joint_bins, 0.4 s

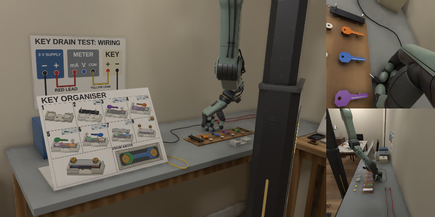R joints 82 11 66 29 -89 -114, 218 -375 799, -9 -5 -99, 88 47 -11, 0, tips 22 41 128, 25 67 130, 8 53 89, -13 49 78. Torso joints 828. Base. Camera -212 1064 1265, 43 -87 -23, -89 -45 3

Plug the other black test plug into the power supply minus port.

128 128 128 128 128 128 0 128 129 128 128 126 128 128 128 124 128 128 126 128 128 128 128
